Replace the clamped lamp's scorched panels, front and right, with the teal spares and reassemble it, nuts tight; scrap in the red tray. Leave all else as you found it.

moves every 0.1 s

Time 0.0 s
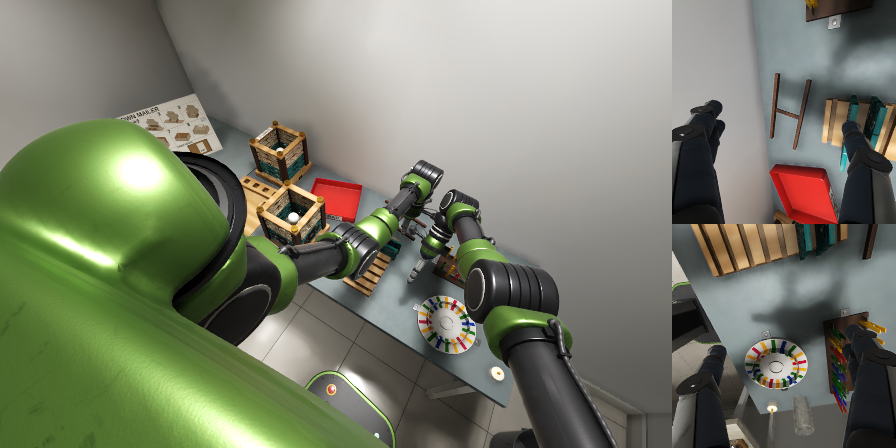C555 R568695353500600500565500576126t500425646i512574647m488574647e564601290 L569695401531588536442548434126t500575645i512426647m488426647e506630327

R500498496t500501500i500499500m500499500 L500499498t500499500i500501500m500501500
R499500495500502500500t500509500i500491500m500491500e500513493 Lt500491500i500509500m500509500
R499502493500505499500t500512500i500488500m500488500 Lt500488500i500512500m500512500
R498505488500512499500t500511499i500489499m500489499 Lt500489500i500511500m500511500
R497508482500521498500t500510499i500490499m500490499 Lt500489500i500511500m500511500
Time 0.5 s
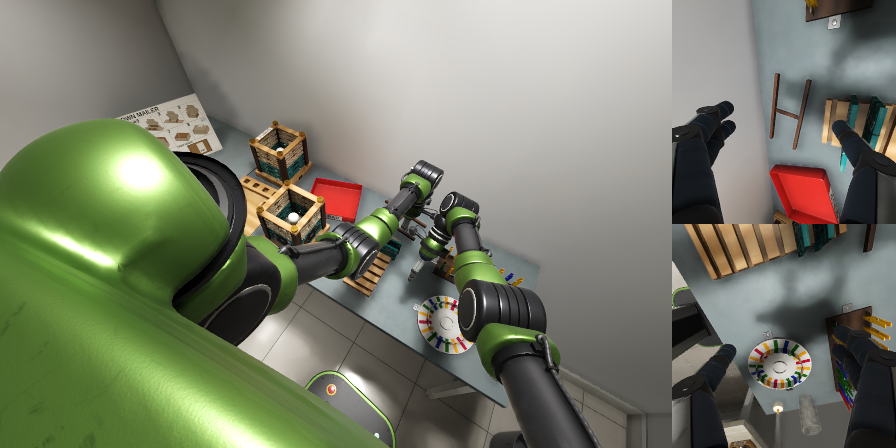C555 R568697352501600499571500570105t500438646i512560647m488560647e563610285 L569695401531588536442548434107t500562646i512439647m488439647e506630327

R499509475500529497500t500511500i500489500m500489500 Lt500489500i500511500m500511500
R502506471500535497500t500512500i500488500m500488500 Lt500489500i500511500m500511500
R508501468501539498500t500512500i500488500m500488500 L501498496500498500500t500489500i500511500m500511500
R513496466501541499500t500512500i500488500m500488500 L503497492498496500500t500489500i500511500m500511500
R519492465501542500500t500512500i500488500m500488500 L507495485496491501500t500489500i500511500m500511500
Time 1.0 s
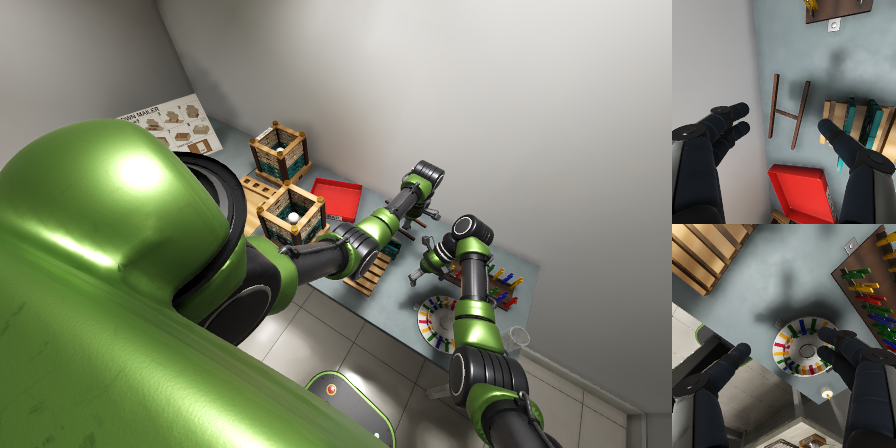C555 R570699340504600498597497525070t500456645i512543647m488543647e563634264 L570695400531588536444547431073t500545646i512456647m488456647e506630327

R522489464501542501500t500512500i500488500m500488500 L512493476493485502500t500489500i500511500m500511500
R525486464501542501500t500512500i500488500m500488500 L518491465489477502500t500489500i500512500m500512500
R526485463501541500500t500506499i500496499m500496499 L523489455485471502500t500499500i500501500m500501500
R527484463501541500500t500520495i500485497m500485497 L526487448483466503500t500487497i500510498m500510498
R528484463501541500500t500505500i500497500m500497500 L527486443482464503500t500495500i500505500m500505500
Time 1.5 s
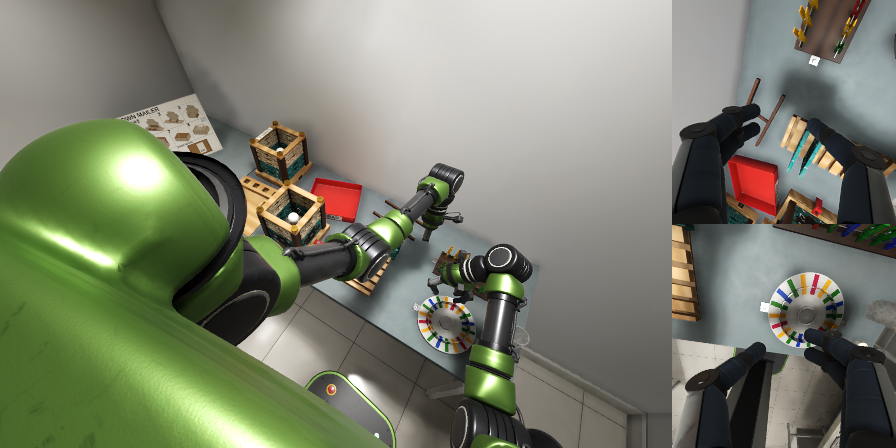C555 R581693326502600498594497466034t500476643i512527645m488527645e562646243 L578691385516595528473531409046t500531645i512468646m488468646e511628325

R528483464501542500500t500517495i500486497m500486497 L526484442481464504500t500496500i500505500m500505500
R529483464501542500500t500493502i500503501m500503501 L523482442480465504500t500486497i500512498m500512498
R528483464501542500500t500492502 L519481446481468504500t500500501i500501500m500501500
R528483464501541500500i500507502m500507502 L515483453483472504500t500503500
R526484467501538500500 L511486463487479503500t500507501i500495501m500495501
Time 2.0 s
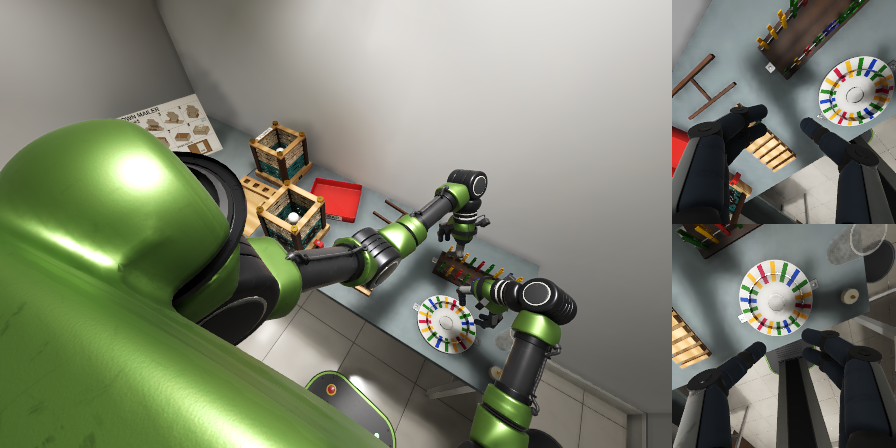C555 R593686311501600499558499418040t500471645i512528646m488528646e559652227 L587684363502600507518506402038t500528645i512473646m488473646e515627322

R523485471501534500500 L507489474491485502500
R518488477501527500500 L503493484494491501500
R513492483501519500500
R507495490500512500500
hold
